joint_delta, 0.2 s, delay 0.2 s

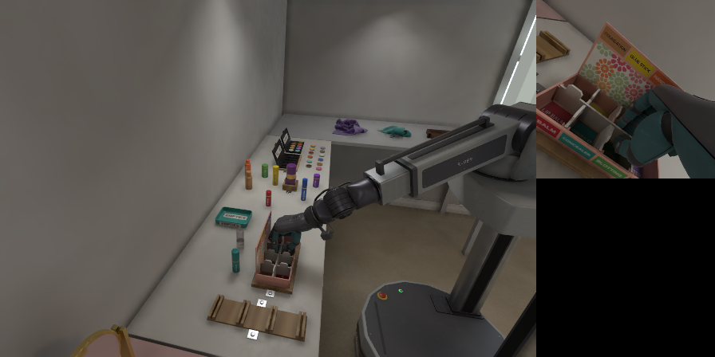R joints -25 71 69 -38 -31 53, 668 238 817, 20 2 -98, 98 -2 20, 10, tips 15 35 122, 24 60 122, 6 60 122, -7 28 66, -17 31 58. Torso joints 670. Base. Camera 602 887 1391, 15 -88 -46, -98 -18 2

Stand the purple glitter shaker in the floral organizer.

R502520494526483471506t500498500i500504502m500502501r499502510l499501510 B500500500
